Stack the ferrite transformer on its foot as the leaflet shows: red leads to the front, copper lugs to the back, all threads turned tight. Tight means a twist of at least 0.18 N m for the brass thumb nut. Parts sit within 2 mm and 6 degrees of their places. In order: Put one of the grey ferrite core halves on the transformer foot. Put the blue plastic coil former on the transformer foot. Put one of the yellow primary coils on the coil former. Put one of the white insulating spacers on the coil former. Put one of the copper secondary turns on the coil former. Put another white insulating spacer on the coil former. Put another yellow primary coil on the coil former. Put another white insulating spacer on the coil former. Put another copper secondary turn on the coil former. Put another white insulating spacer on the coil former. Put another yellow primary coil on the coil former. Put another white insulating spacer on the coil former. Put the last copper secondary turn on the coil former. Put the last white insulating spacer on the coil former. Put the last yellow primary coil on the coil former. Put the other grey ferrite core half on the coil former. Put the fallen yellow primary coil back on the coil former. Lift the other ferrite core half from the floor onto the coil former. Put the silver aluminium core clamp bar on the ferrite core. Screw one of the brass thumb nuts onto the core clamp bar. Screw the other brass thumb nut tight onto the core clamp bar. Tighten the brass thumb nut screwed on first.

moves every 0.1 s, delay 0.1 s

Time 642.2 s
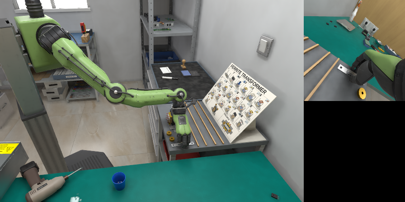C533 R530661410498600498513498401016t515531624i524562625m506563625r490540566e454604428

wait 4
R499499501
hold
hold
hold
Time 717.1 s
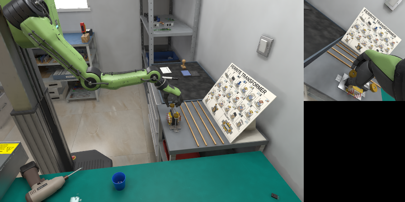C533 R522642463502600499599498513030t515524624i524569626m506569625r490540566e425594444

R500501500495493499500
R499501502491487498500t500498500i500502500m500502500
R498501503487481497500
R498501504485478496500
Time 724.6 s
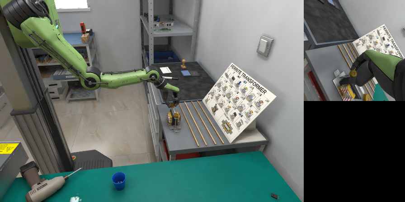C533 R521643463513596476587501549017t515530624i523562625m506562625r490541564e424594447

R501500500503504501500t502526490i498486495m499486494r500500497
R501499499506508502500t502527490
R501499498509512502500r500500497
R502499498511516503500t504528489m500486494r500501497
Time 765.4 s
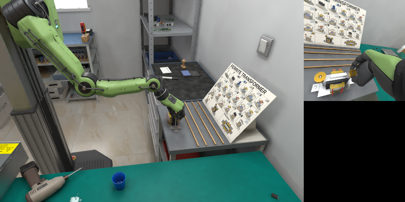C533 R524643439508597521591501458012t508533623i525562625m505559624r490543555e424594431

Rt499499500i498501500m500501500
Rt500498500i499502500m500502500
Rt501497500i499504500m500503500
Rt501497500i499504500m500504500
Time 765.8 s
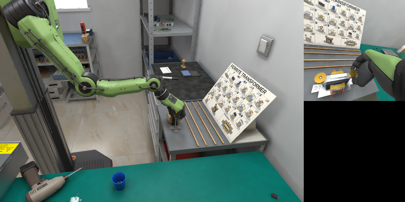C533 R524643439508597521591501458019t506529623i523564625m505562624r490543555e424594431

R500500501t505491501i500508500m501511501r500498505
Rt509491501i500506500m501512501r500497506
Rt508494501m501506501r500498507
R500501500500500500500t504499501i501501500r500500506
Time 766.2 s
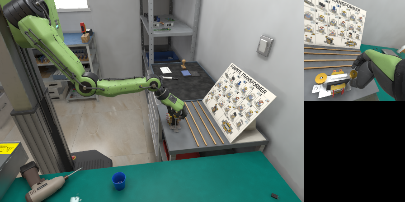C533 R525643440508597521591501458037t514521624i523572625m506574625r490540561e424594431

R500501500499499500500m500498500
R499500501495493500500m500499500
R498500503490486500500t500501500r500500501
R498501504485479500500
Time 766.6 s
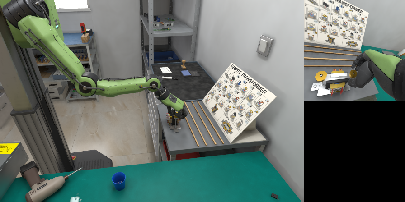C533 R524643440507599515595498468036t515521625i524572626m506572625r490541565e424594431

R498501505481474500500
R499501505479472500500
R500501504479472500500
R500500503480473500500
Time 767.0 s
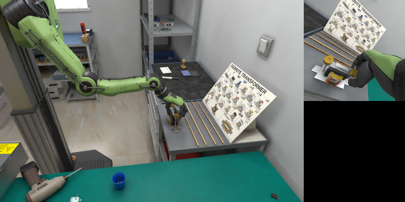C533 R524643440506599487599495509035t515522625i524572626m506572625r490540566e424594433

R501499502482476499500
R501499502486482499500
R500499502491488500500
R500499501
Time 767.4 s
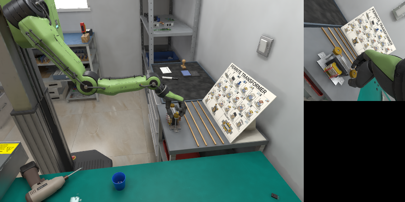C533 R524643440513594469593499537035t515522625i524572626m506572625r490540566e424594435

R500500500499499500500
R500500500
R500500500
Rt500505500i500495500m500496500
Rm500495500
Rt500505500i500494500
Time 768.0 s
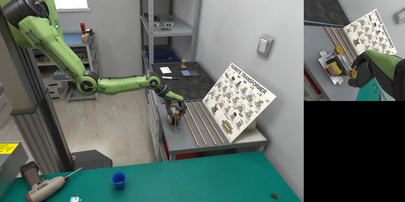C533 R524643440513594468593500538031t515524625i524569626m506570625r490540566e424594435

Rt500505500i500494500m500495500
Rt500505500i500494500m500495500
Rt500502500i500494500m500495500
Rt500499500i499499500m500495500
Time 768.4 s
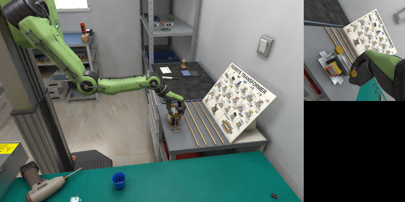C533 R524643440513594468593500538021t515528625i524563626m506564625r490540566e424594435

Rt501509498i499495499m500497499
Rt502524492i498489496m500492496r500500498
Rt504536485i497482493m499486493r500500497
Rt504538483i497481492m499484492
R501500500503504500500t504537483i496480492m500483492r500500497
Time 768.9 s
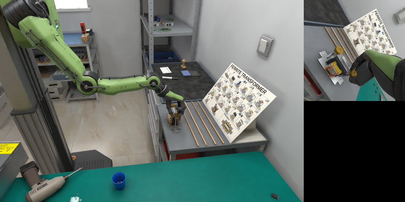C533 R524643440513594468593500538016t515530624i524562626m505562625r490540563e424594435

R501499499506508501500r500500497
R502499498510513502500i496481492m500484492
R502499498512517502500r500500497
R501499497513519502500
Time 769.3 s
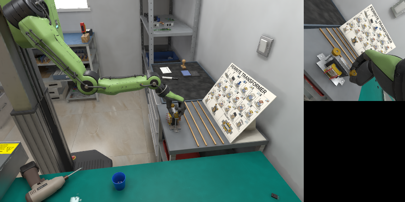C533 R524643440507597477597498523016t513530624i524560625m507562625r490540560e425593434

R501499497514520501500t509537483r500501497
R501499496514520500500
R501499496513520500500
R500499496513520500500t514537483m498482492r500501499
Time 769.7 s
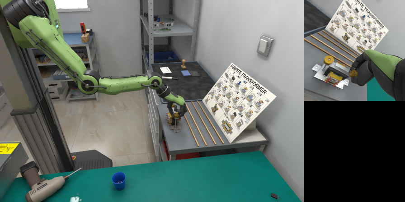C533 R524643440502600497600497494015t508531624i524560625m507562625r490541557e426593433

R500499496513519499500
R500500497512517498500t516536483r500501499
R499500498511515498500
R499500498508512499500t517537482m501485492
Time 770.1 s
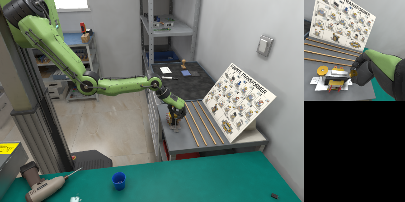C533 R524643440506599514595499468014t508532623i524560625m504561625r490543556e425594431

R500500498506509499500
hold
Rt518537482i496481492m500484492
hold
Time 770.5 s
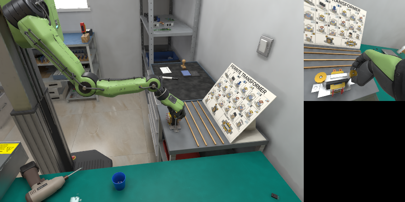C533 R524643439508597521591501458014t508532623i524560625m506561624r490543556e424594431

hold
Rt515529488i499484494m498487494
Rt505510497i500494498m499496498
Rt500499500i500501500m500501500
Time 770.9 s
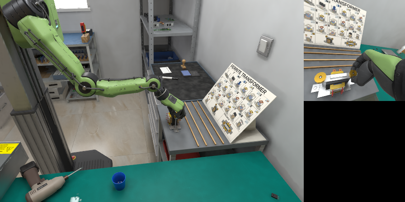C533 R524643439508597521591501458015t509531624i524561626m506561624r490543556e424594431

Rt500498500i499502500m501502500
Rt501498500i499504500m500503500
Rt501497500i499504500m500504500
Rt504491500i500509500m500510501r500498504
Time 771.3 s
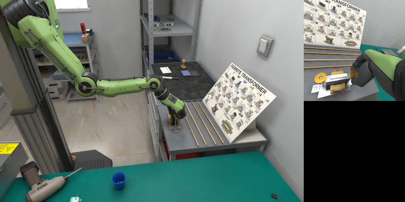C533 R524643439509597521591501458022t508528624i523564626m507564624r490543556e424594431

Rt506492501i501507500m500507501r500499505
Rt505496501r500499505
Rr500499506
Rt501502500r500499505
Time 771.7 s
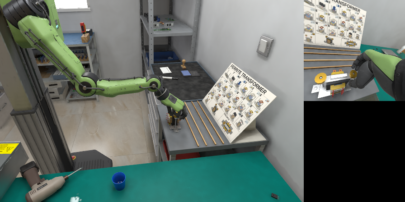C533 R525643439509597521591501458037t514520625i523572626m507572625r490541561e424594431

R499500501497495501500t501501500
R499500502492489501500
R499500504488483501500r500500501
R499501504485479501500
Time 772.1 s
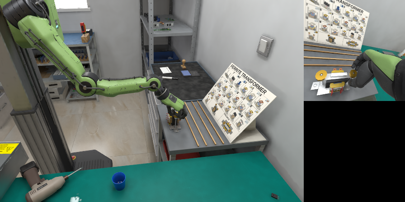C533 R524643439506599514595499468035t515521625i523572626m507572625r490540565e425594432

R500500504483477500500
R501500504483476500500
R501499503484479500500
R501499502487482500500
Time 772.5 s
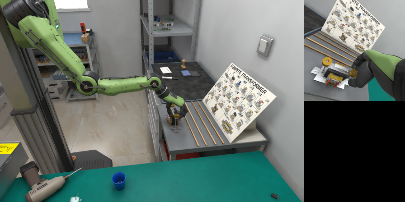C533 R524643440504599491600496503035t515521625i523572626m507572625r490540566e425593433

R500499501490487500500
R500500501493491500500
hold
hold
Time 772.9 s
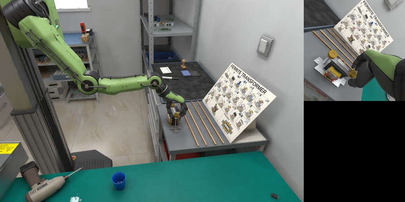C533 R524643440507597478598498521035t515521625i523572626m507572625r490540566e425593434

hold
Rt500506500i500494500m499495500
hold
Rt500506500i500494500m500495500
Rt500505500i500494500m500495500
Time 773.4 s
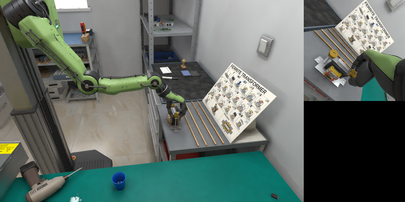C533 R524643440507597479598498521026t515526625i523567626m506567625r490540566e425593434

Rt500505500i500494500m500495500
Rt500500499i500494500m500495500
Rt500502499i500498499m500499500
Rt501517495i499492497m500494497r500500499
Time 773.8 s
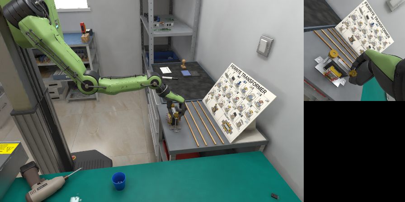C533 R524643440507597479598497521020t515527625i524562626m506563626r490540566e425593434

Rt503531489i498486495m499488494r500500497
Rt505539482i497481492m499483491
R500499500501502501500r500500497
R501499500504506501500t504536483r500500497
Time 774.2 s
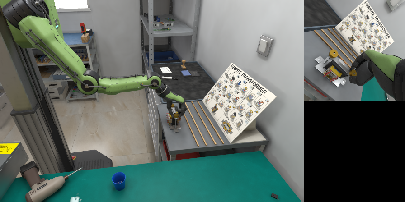C533 R524643440507598479598498521015t515531624i525561625m506562625r490540563e425593434

R502499499507510500500i495481492
R501499498510515500500r500500497
R501499498513518500500
R501499497513519500500t507533485i496483493m500485493r500501497
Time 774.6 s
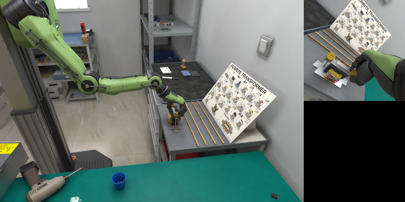C533 R524643440503600491600497503015t512531624i524560625m506562624r490540560e426593433

R501499496513519500500t509535485i496483493m500484493
R501499496513519499500t511536483i496482492m499483492r500501498
R500499496512518498500t513536483r500501498
R500499496511516498500t515536483i496483493
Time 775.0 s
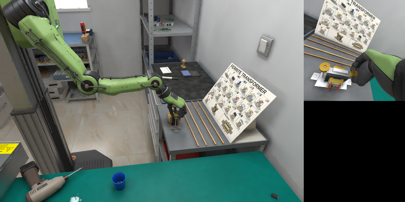C533 R524643440504600509597499475014t508532623i524559625m505562624r490542557e425593432

R500499496509513499500
R500500496507510499500
R500500497504507499500t516536483i497482492r500501500
hold
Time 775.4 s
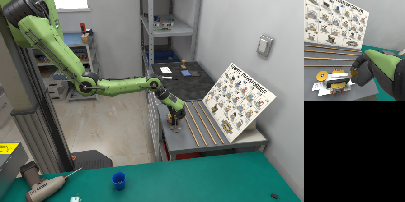C533 R524643440508598520591501459014t508532623i523559625m504562624r490542556e424594431

hold
R500499498500501500500
Rt516537482i495481491m501484493
hold
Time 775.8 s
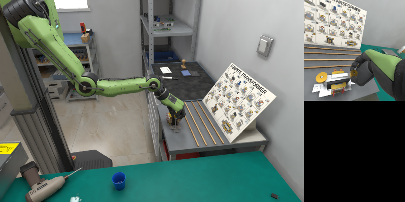C533 R524643440508597521591501458014t510532623i525559625m504562624r490543556e424594431

Rt509520494i497490496m501492497
Rt499500500i501499500m499500500
Rt499499500i501501500m499501500
Rt500498500i500502500m499502500
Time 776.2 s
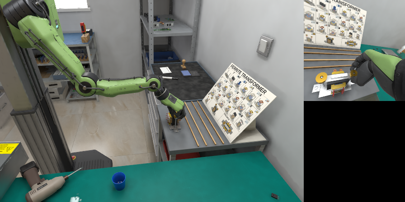C533 R524643440508597521591501458018t509529624i525561626m504563624r490543556e424594431

R500500499t500498499i500503499m500504500
Rt502493499i500509499m500508500r500499502
Rt504491500i499511500m501508501r500498506
Rt504494501i499507500m502504501r500497507
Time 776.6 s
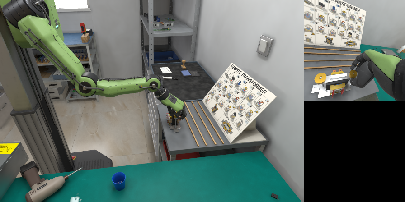C533 R524643439509597521591501458032t511523623i525570625m504570624r490542558e424594431

Rt503499501m502501501r500498506
Rr500500504
R499501501497496500500t501501500r500500503
R499501502493490500500m500501500
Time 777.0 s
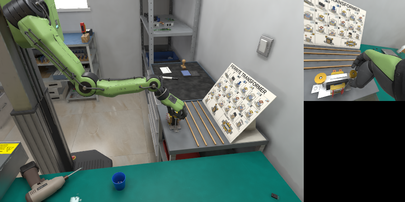C533 R524643439508598520592501460035t514521624i524572625m506571625r490540565e424594431

R498501504488483500500t501500500
R498501505483476500500
R499501505480472500500
R500500504479471500500
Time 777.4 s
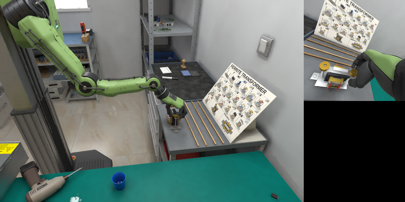C533 R524643440505600498600495492036t515521624i524572625m506572625r490540566e424594433

R500500503479472500500
R500499503480474499500
R501499502484479499500
R501499502489486500500
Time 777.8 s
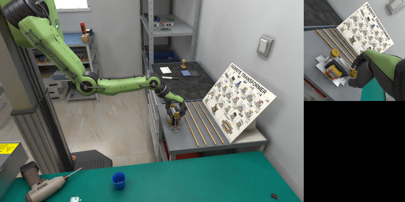C533 R524643440511596475596497528036t515521624i524572625m506572625r490540566e424594434

R501499501494492500500
R500500501
R500500500499499500500
R500500500
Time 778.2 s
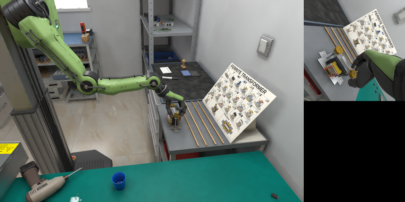C533 R524643440514594468593500538036t515521624i524572625m506572625r490540566e424594435

hold
Rt500505500i499496500m500495500
hold
Rt500505500i500496500m500495500
Rt500504500i500496500m500495500
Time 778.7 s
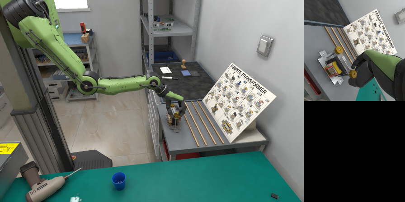C533 R524643440514594468592500538028t515526624i523568625m506568625r490540566e424594435

Rt500504500i500496500m500495500
Rt500499500i500496500m500495500
Rt500499500i500496500m500495500
Ri500496500m500495500
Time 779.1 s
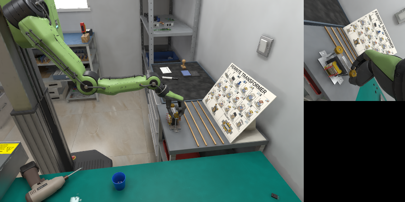C533 R524643440514594468592500538022t515527625i524564625m506563626r490540566e424594435

Ri500496500m500500499
Rt501512497i499496498m500495497r500500499
Rt502523493i498492497m500491495r500500497
Rt503529489i498488495m499487494
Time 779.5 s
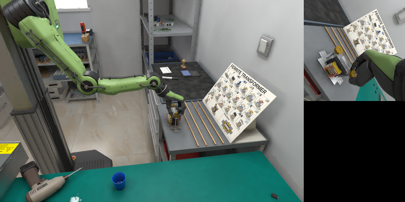C533 R524643440514594468593500538018t515529624i523562625m506561625r490540565e424594435

R500499500502502500500t503526491r500500497
R500499500505506501500i498487496m499487495r500500497
R501499500508511502500
R501499499511515502500t505526490m500487494r500500497
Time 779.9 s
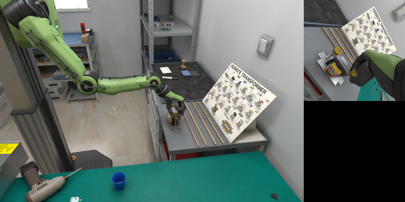C533 R524643440510596473596499530016t513529624i523561625m506560625r490540561e425594435

R501499498513518502500t506530488i498486495m500485493
R500499497514520501500t508534486i498485494m499483492r500501497
R500499497514520501500t510537483i497484493m498481491
R500499497514520500500t512537483r500501498
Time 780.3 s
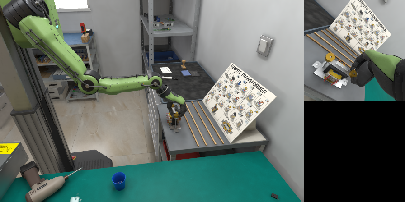C533 R524643440502600491600498501014t508531623i524560625m503559625r490541558e426593433

R500498497514520499500t514535484m502483491r500501499
R501498497514520499500i497482492m505487493r500501499
R501499497513519499500
R500499499511516498500t517534484r500501499
